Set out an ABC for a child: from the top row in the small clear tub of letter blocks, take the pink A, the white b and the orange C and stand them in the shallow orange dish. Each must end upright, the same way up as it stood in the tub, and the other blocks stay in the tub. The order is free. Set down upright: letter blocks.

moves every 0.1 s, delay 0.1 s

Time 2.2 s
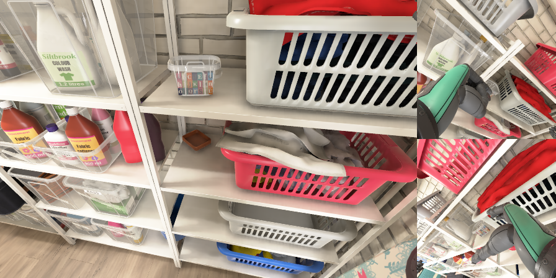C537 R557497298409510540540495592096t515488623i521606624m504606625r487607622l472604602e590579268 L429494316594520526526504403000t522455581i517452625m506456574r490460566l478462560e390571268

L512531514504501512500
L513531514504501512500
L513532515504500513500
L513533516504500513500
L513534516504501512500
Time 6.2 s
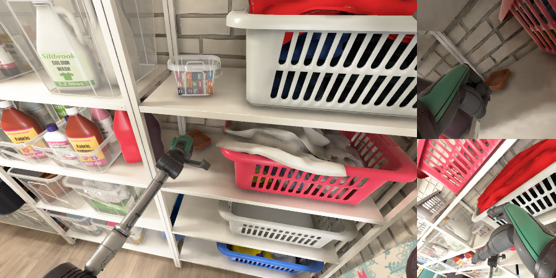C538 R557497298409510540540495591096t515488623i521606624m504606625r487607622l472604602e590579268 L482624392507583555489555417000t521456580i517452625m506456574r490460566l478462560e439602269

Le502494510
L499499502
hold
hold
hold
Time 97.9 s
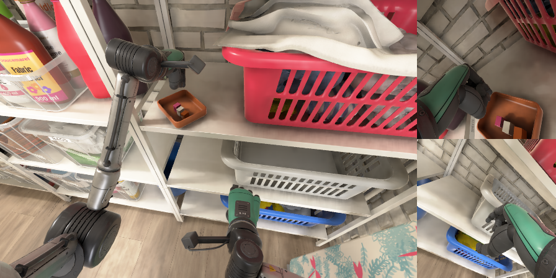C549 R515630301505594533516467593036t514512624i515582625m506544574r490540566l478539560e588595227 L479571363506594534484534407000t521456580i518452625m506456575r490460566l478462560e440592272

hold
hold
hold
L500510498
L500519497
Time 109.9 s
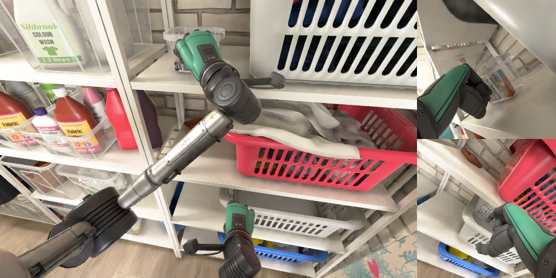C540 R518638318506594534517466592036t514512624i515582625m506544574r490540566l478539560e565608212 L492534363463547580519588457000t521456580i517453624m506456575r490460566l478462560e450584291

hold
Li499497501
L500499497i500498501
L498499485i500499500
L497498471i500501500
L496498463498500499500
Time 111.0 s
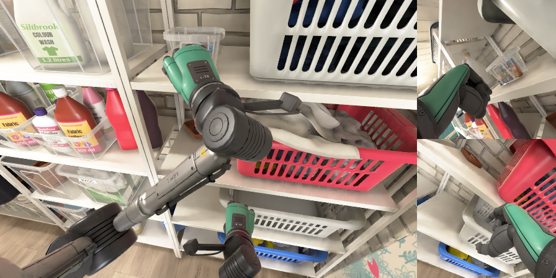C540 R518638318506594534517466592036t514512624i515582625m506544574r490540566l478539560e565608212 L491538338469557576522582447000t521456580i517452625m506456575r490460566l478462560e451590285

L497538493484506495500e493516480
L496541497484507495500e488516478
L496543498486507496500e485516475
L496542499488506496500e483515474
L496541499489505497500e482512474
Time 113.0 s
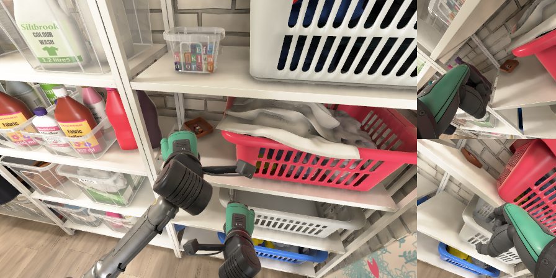C540 R518638318506594534517466592036t514512624i515582625m506544574r490540566l478539560e565608212 L488584332491589545515546412000t521456580i517452625m506456575r490460566l478462560e435605258

hold
hold
hold
hold
hold
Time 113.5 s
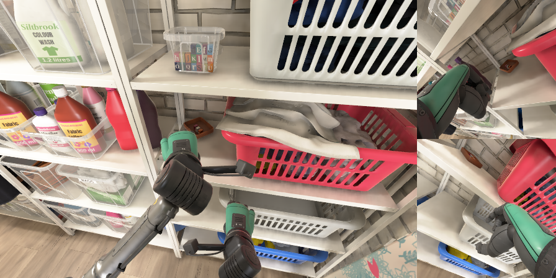C540 R518638318506594534517466592036t514512624i515582625m506544574r490540566l478539560e565608212 L488584332491589545515546412000t521456580i517452625m506456575r490460566l478462560e435605258

done
